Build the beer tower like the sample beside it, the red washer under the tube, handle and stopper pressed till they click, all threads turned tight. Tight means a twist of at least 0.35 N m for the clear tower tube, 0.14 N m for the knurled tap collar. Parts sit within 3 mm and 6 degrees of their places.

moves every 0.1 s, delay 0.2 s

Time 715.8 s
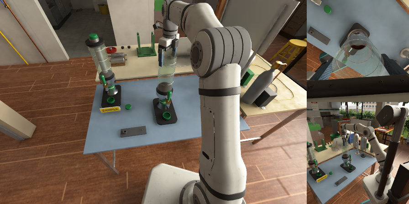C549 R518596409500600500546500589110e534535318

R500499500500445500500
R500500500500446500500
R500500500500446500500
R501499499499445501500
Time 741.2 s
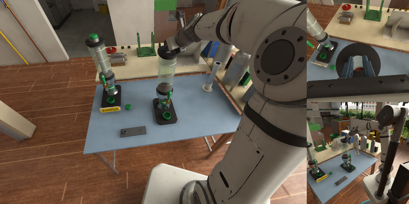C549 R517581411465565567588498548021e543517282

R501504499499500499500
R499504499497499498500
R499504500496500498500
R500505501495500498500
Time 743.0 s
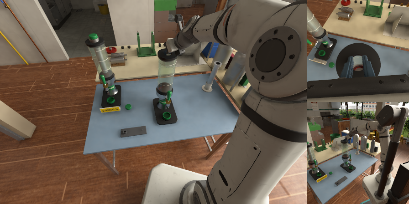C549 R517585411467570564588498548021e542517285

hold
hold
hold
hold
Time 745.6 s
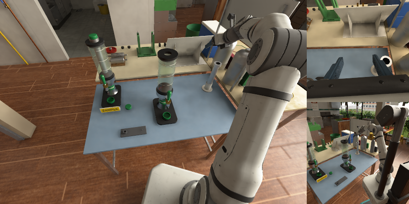C549 R592594445484569571598500522070e568538318

R537537522501502500500
R534539521500502500500
R532540519501502500500
R526537515501502500500
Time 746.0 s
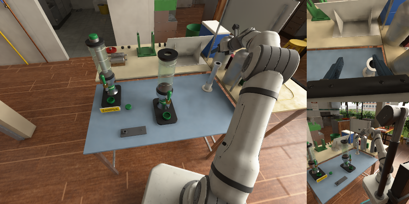C549 R605608454486568572598500520070e576550327

R520532511
R512523507
R505515504
R501506501
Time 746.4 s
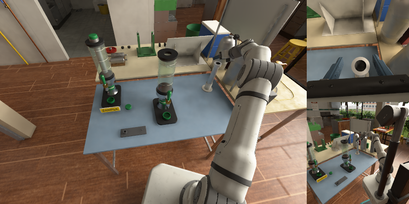C549 R616623460487568572598500518070e583565335

R500501500
hold
hold
R499503498
R499507497
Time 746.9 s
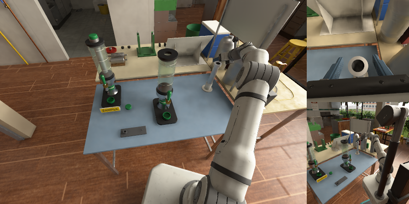C549 R616626461487568573598500517070e584568336

R499511498
R499514499
R500513500
R500509500500500500460
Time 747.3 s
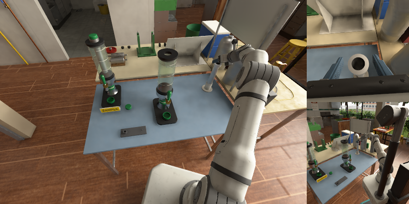C549 R616630460487568573598500517070e584568336

R500504499500500500460
R500502499500500500460
R500501500500500500460
R500500500500500500460
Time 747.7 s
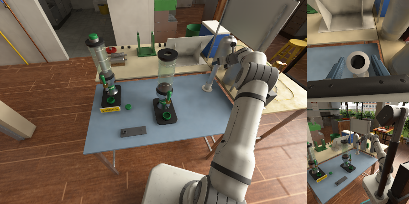C549 R616632460487568573598500517054e584569336

R500500500500500500490
R500500500500500500490
R500500500500500500490
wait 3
R500493500
R500484500
R500467500
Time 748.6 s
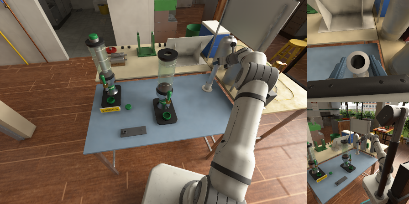C549 R616632460487568573598500517054e584569336

R500453499
R499449499
R498452499
R493452497
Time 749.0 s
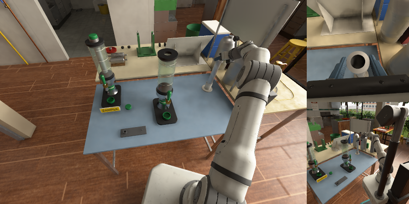C549 R616621460487568572598500517054e583566335

R487450494501499499500
R481446491501498499500
R479446489500497500500
R478447488500497500500
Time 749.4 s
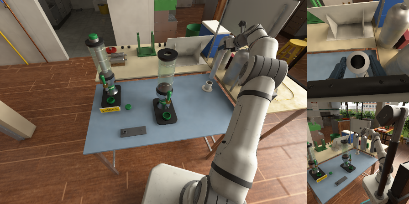C549 R612599458487568572598500518054e579557331

R476448488501497500500
R473447487501497500500
R472449487501497500500
R471451486500497500500
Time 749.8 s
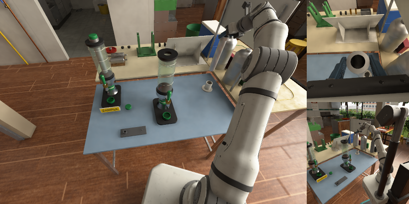C549 R602577453484568572597500522054e575548326

R469452485500496500500
R466453484501496500500
R466454483501497500500
R464456482501498500500
